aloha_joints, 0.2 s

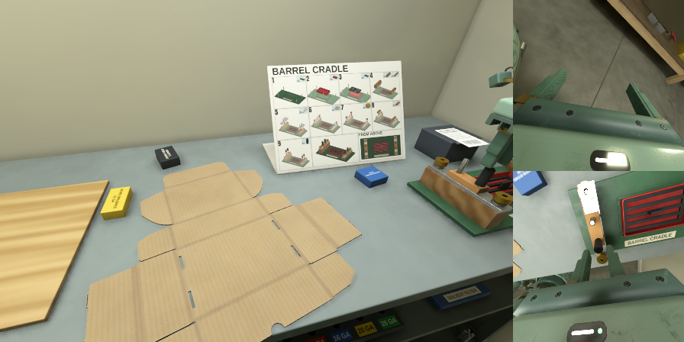R joints 147 74 -118 71 -131 130 -52, 489 -586 995, 1 0 -100, 0 -100 0, 28. L joints 0 24 -46 32 78 -77 43, -113 357 383, -86 -8 -51, -27 91 31, 110. Torso joints 189. Base. Head -14 34. Camera 222 -22 1239, 80 -20 -56, -25 -97 0
[-0.003, 0.424, -0.809, 0.556, 1.355, -1.336, 0.752, 1.00, 2.560, 1.284, -2.063, 1.238, -2.280, 2.270, -0.907, 0.26, 0.189, 0.000, 0.000, 0.000, -0.248, 0.599]

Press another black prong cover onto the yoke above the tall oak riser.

[-0.003, 0.424, -0.809, 0.557, 1.355, -1.337, 0.753, 1.00, 2.598, 1.253, -2.065, 1.253, -2.302, 2.336, -0.908, 0.26, 0.189, 0.000, 0.000, 0.000, -0.248, 0.599]
